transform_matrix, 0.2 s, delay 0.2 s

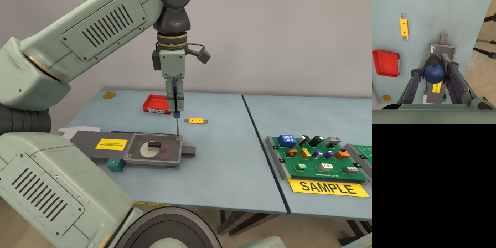R 561 -93 220, 0 0 -100, -97 26 0, 31. Base. Head -17 45. Camera 234 -24 458, 68 -21 -71, -29 -96 0
matrix: -0.258 -0.966 -0.002 0.561 -0.966 0.258 0.002 -0.093 -0.002 0.002 -1.000 0.220; gripper: 0.031
base: 0.000 0.000 0.000
head: -0.296 0.786

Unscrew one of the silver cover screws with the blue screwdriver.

matrix: -0.930 -0.368 -0.002 0.562 -0.368 0.930 0.003 -0.093 0.001 0.003 -1.000 0.220; gripper: 0.000
